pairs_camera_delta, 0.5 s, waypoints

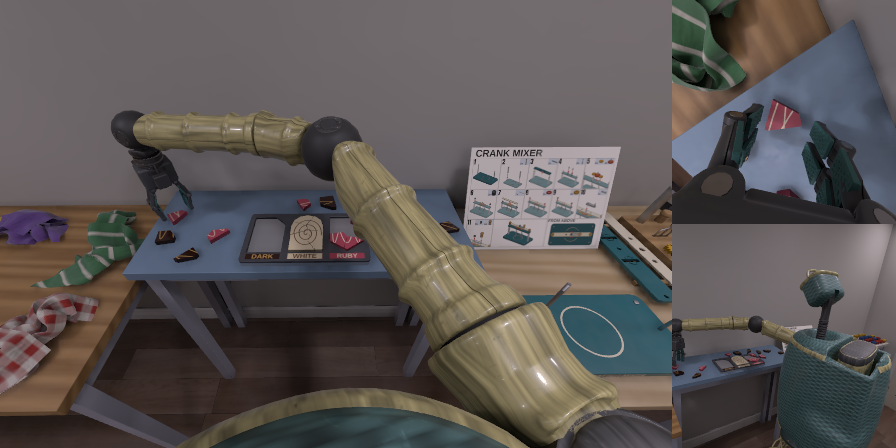R -467 -50 803, -1 72 69, 74 -46 49, 63. Head -16 44. Camera 568, 0 -72 -69

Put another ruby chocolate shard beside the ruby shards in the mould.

position x=+0 y=+13 z=+13
